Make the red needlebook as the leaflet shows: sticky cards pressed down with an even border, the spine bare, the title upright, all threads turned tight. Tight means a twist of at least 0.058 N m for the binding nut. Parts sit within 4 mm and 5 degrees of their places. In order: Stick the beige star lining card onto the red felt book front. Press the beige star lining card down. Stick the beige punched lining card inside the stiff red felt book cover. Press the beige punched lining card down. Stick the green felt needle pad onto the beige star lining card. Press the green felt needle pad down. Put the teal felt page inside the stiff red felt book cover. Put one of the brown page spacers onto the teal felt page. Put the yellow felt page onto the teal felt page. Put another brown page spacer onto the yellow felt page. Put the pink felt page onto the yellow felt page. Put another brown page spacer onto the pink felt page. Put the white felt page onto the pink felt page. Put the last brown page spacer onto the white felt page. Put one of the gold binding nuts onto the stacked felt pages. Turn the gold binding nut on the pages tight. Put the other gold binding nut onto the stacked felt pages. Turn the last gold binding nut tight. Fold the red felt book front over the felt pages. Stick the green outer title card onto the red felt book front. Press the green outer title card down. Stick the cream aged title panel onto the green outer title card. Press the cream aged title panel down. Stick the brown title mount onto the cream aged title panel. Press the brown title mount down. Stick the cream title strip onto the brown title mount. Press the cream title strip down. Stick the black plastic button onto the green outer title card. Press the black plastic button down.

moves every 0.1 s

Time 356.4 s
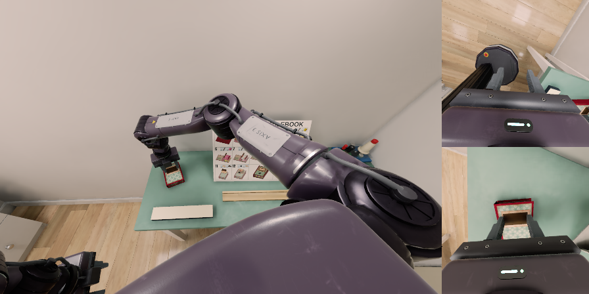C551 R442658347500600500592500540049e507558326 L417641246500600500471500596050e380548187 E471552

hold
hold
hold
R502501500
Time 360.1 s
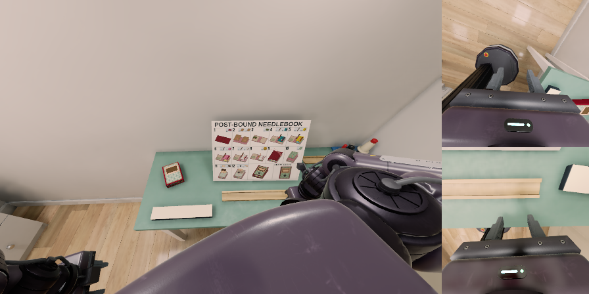C551 R579653302500600500600500508052e623539264 L416641246500600500471500596050e379549188 E471552

R561500504500504500500e495485462
R561500504500504500500e495487472
R560501504500504500500e496491481
R560501503500504500500e497495489
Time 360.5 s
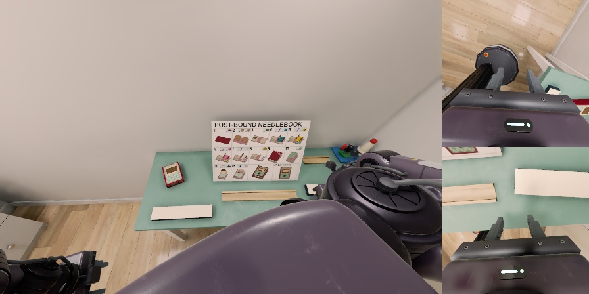C551 R603653303499600500600501503052e621534251 L416641246500600500471500596050e378549188 E471552

R560500503500504499500e498496496
R560500503500504499500e500498501
R559500503500504500500e501500504
R559500504501504500500e502502510
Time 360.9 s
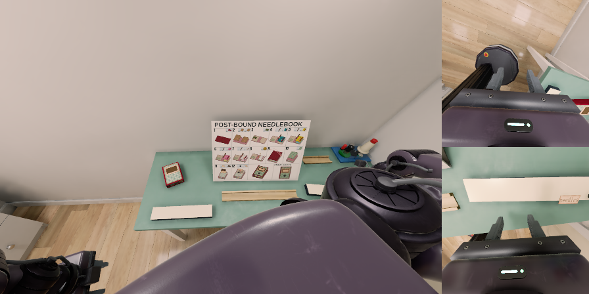C551 R630653305499600500600501497052e621533251 L416641246500600500471500596050e378549188 E471552

R560500504500504499500e504507515
R557500503500503499500
R551501503501503500500
R540500501500503499500
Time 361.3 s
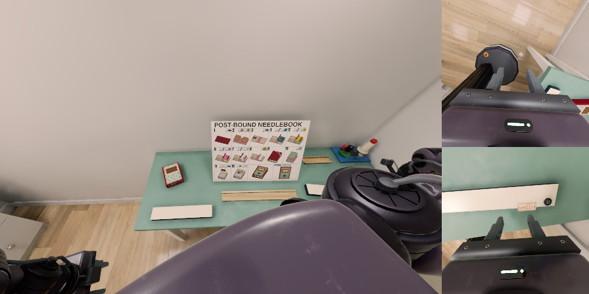C551 R657654306499600500600501491052e622536258 L416641246500600500471500596050e378549188 E471552

R527499500500502499500
R514499499
hold
R500499499
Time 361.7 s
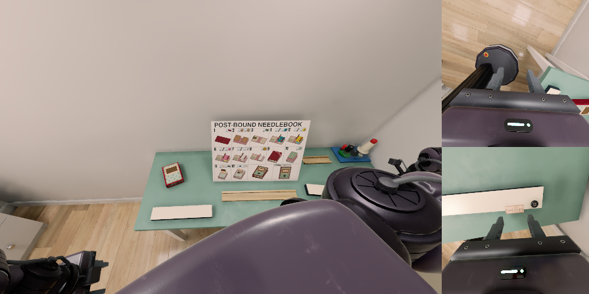C551 R662654306500600500599500490052e623537262 L416641246500600500471500596050e378549188 E471552

hold
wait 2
R499499499
R498499498
R497499498
